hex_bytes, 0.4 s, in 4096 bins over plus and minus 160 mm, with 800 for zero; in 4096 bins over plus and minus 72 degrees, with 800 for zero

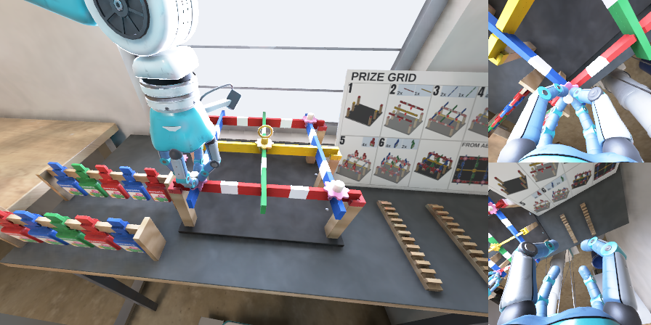R 387 5 229, -1 100 0, 24 0 -97, 48, tips 0 -31 123, 31 0 123, 0 31 123, -31 0 123. L -83 213 205, 0 100 1, 100 0 -8, 10, tips 0 10 123, 12 0 122, 0 -14 123, -11 0 123. Base. Head 8 42. Camera 1134, 0 67 74, 100 0 0

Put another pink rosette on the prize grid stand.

8008008008008008009D78008008008008008008008008008008008007FC7F9804800800800E218008CE86990880D89081A6CE89D6CE80D8AB800800800800800
